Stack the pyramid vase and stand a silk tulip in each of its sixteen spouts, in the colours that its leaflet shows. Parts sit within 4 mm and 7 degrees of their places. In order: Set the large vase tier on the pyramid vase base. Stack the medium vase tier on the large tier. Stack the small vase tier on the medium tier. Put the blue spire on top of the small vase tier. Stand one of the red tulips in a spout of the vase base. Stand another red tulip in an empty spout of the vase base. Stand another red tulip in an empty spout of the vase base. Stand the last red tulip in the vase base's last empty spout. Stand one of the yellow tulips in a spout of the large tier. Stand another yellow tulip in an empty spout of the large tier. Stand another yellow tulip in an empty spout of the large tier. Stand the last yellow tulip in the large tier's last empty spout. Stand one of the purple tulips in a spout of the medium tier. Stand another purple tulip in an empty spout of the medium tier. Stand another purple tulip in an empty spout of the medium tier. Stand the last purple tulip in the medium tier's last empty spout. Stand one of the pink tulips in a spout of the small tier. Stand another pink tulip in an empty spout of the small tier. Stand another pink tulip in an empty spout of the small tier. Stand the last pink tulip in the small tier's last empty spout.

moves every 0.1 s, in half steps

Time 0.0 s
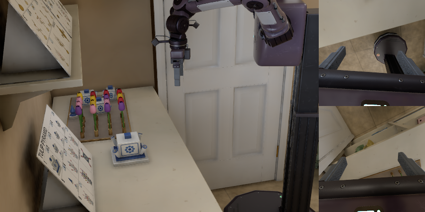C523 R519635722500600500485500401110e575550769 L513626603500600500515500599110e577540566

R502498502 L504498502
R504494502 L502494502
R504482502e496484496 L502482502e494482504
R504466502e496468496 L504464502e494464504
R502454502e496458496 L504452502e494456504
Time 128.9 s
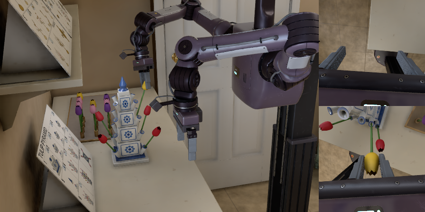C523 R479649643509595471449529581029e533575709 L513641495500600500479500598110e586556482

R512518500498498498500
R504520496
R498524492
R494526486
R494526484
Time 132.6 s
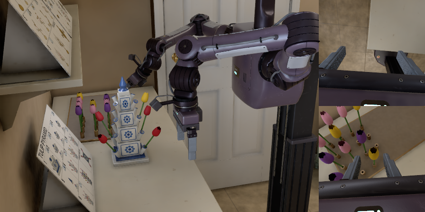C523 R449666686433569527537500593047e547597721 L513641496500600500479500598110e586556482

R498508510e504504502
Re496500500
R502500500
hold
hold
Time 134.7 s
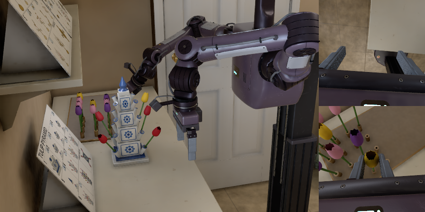C523 R442675690432568527537500593029e543599720 L513641495500600500479500598110e586556482

R502412498
R504392490
R503382482500500502500
R501382466502500502500
R497388452502500502500e455454473
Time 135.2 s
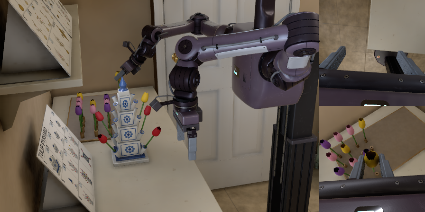C523 R442646686431567527537500593029e544595720 L513641495500600500479500598110e586556482

R490406434496488496500e459454473
R486428424490472488500
R486456424481456481500
R484472428475444479500
R484482430471436481500
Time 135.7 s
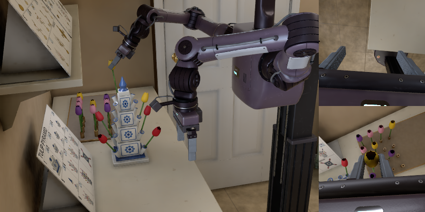C523 R438629666436577497507510599029e538588716 L513641495500600500479500598110e586556482

R484490432472434485500
R484494436470436489500
R484498438466436491500
R482504441466438495500
R480506445466442497500
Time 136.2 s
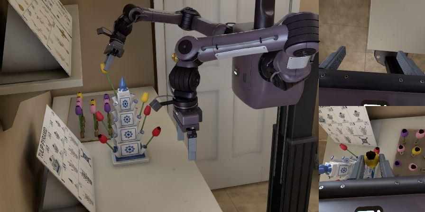C523 R433628648464573442453539579029e530588711 L513641495500600500479500598110e586556482

R480510451466448499500
R479516453468454499500
R473526455478470501500
R469534459488484500500
R473542469
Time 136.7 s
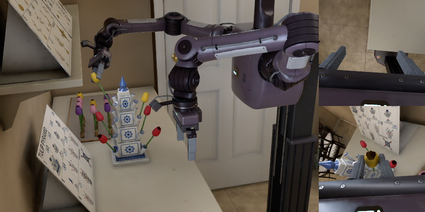C523 R425635636491557418430555546029e513589692 L513641495500600500479500598110e586556482

R481546477498498498500
R495546482
R506542486
R508528494
R508514498
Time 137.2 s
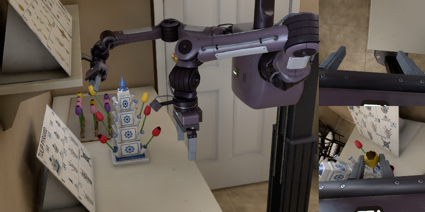C523 R423646631492556418431556545029e510595688 L513641495500600500479500598110e586556482

hold
R506500498
hold
hold
R506504500500502502500
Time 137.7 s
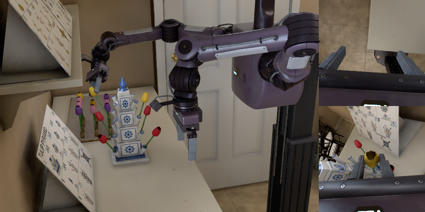C523 R423647631492556418431556545029e510595689 L513641495500600500479500598110e586556482

R510512500498502502500
R516520498
R518526493
R518528491
R518526489
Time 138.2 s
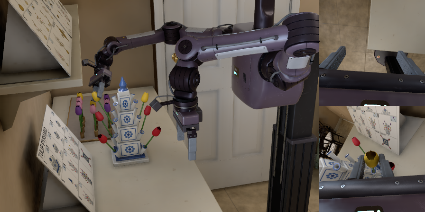C523 R426653630491555417430556545029e512599693 L513641495500600500479500598110e586556482

R520526489
R518524491
R514518494
R510510496
R506504500500502502500
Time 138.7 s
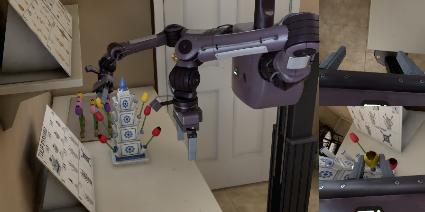C523 R429659628491555417430556545029e514603696 L513641495500600500479500598110e586556482

hold
hold
hold
R504502498500500498518
hold
hold
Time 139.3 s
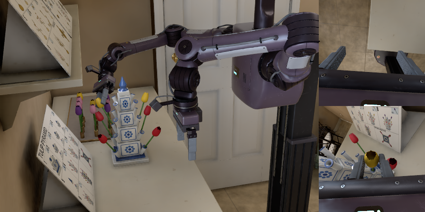C523 R429659628490555417431556546029e515603696 L513641495500600500479500598110e586556482

hold
hold
hold
R504492506
R505484518
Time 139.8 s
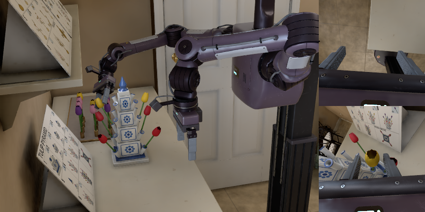C523 R430659628490555417431556545047e515603696 L513641495500600500479500598110e586556482

R507476536
R508468552
R502472566504502502500
R488482578510508504500
R473496593518520507500
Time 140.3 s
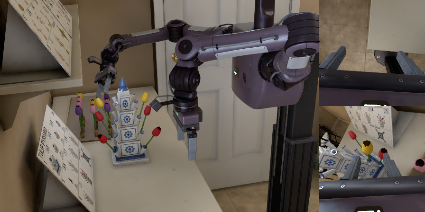C523 R429653644487558419431553550047e518598700 L513641495500600500479500598110e586556482

R457506611528534513500
R446508626535546519500
R440508630537552521500
R438510626537556521500
R436512618535556523500e514502512
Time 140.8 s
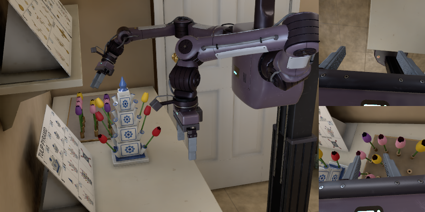C523 R413656678448573455455522587047e526597709 L514641496500600500479500598110e586556482

R441518600529550521500
R450522576523540519500
R459530549516528514500
R469532529508516508500
R478530511504508504500
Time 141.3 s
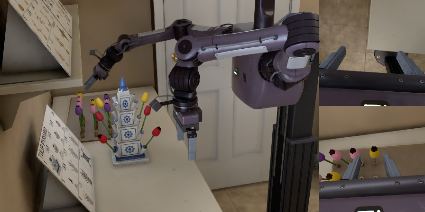C523 R400663697429569488484501599047e524600707 L513641495500600500479500598110e586556482

R488520502
R496508498500500502500
R502502498
hold
hold
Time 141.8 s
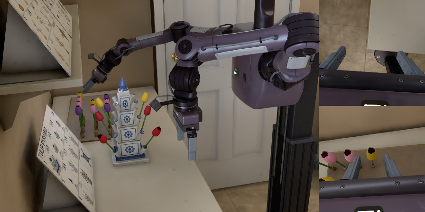C523 R398667697428569489485500599047e523601705 L513641495500600500479500598110e586556482

hold
hold
R498504496
R492512494500500502500
R484524492
R480536495
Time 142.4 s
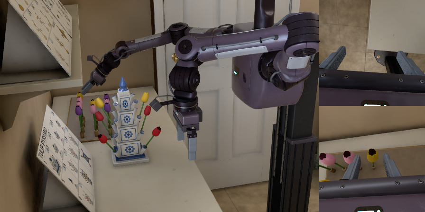C523 R396670696428568489485500599047e520603702 L513641495500600500479500598110e586556482

R480536495
R482532495500502500479
R490520496
R498508498
R502500500
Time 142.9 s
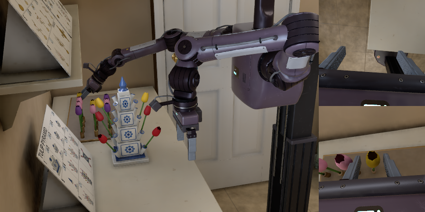C523 R391678695428568490486500599041e514608695 L513641495500600500479500598110e586556482

hold
hold
hold
hold
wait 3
R504482500
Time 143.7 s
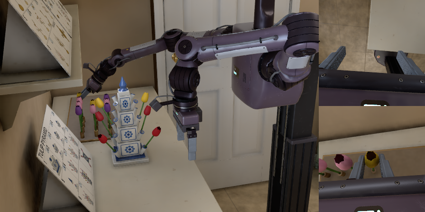C523 R391678695428568490486500599029e514608695 L513641495500600500479500598110e586556482

R504464500
R506440498
R510420496
R526408485
R543404475
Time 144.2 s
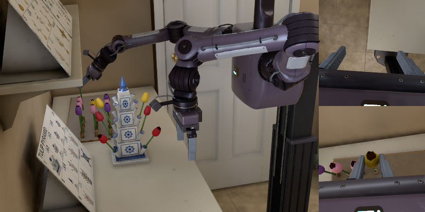C523 R394658693427568490486500599029e519600701 L513641495500600500479500598110e586556482

R559402464
R571402454
R576404446e545472535
R580410441500498498500e541472527
R584416437e531480519
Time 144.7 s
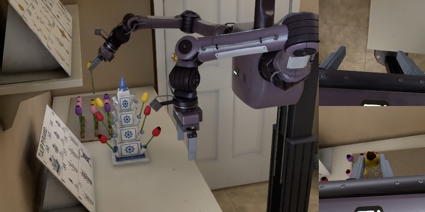C523 R414632680427568489485500599029e533592713 L513641495500600500479500598110e586556482

R586422433
R588426429500500498500
R590430427
R590436423
R590442421
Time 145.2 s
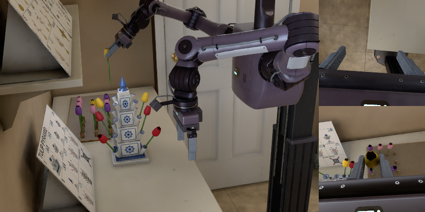C523 R438613660427568490486500599029e539589716 L513641495500600500479500598110e586556482

R589448415500500496500
R589454409502498494500e477446473
R589464403504498494500e483420465
R589470399506496494500e491398452
R587482397510496492500e496386438
